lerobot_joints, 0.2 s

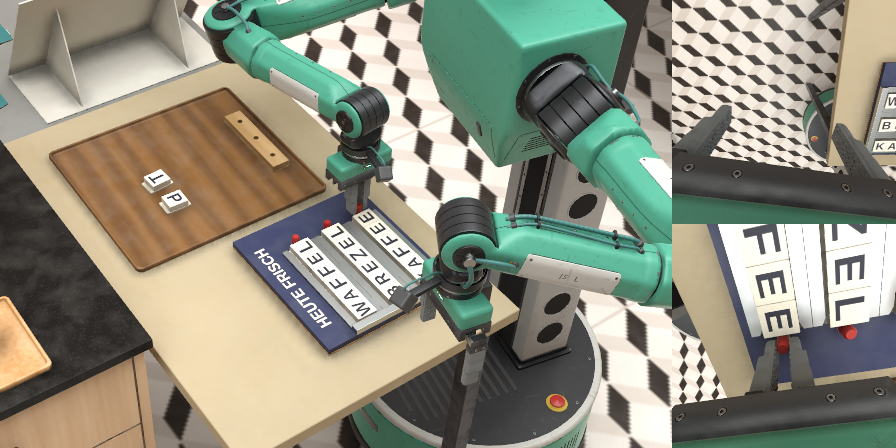R joints 74 14 -88 123 -104 96 7, 352 34 45, 0 1 -100, 98 20 0, 13. L joints 141 84 -123 107 100 -106 23, 453 530 252, -1 0 -100, 0 -100 0, 110. Torso joints 582. Base. Camera 1032 1350 1421, -32 -65 -69, -91 40 4
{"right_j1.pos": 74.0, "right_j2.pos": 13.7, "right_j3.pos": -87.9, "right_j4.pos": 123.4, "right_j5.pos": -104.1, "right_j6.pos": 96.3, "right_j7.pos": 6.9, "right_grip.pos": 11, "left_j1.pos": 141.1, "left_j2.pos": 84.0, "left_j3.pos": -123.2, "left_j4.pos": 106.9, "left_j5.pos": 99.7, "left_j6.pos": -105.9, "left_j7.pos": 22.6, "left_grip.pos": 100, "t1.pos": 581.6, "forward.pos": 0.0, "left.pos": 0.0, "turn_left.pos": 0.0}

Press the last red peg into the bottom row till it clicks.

{"right_j1.pos": 73.5, "right_j2.pos": 13.8, "right_j3.pos": -88.6, "right_j4.pos": 123.1, "right_j5.pos": -105.1, "right_j6.pos": 95.8, "right_j7.pos": 6.6, "right_grip.pos": 0, "left_j1.pos": 141.1, "left_j2.pos": 84.0, "left_j3.pos": -123.2, "left_j4.pos": 106.8, "left_j5.pos": 99.7, "left_j6.pos": -105.8, "left_j7.pos": 22.6, "left_grip.pos": 100, "t1.pos": 581.4, "forward.pos": 0.0, "left.pos": 0.1, "turn_left.pos": 0.0}
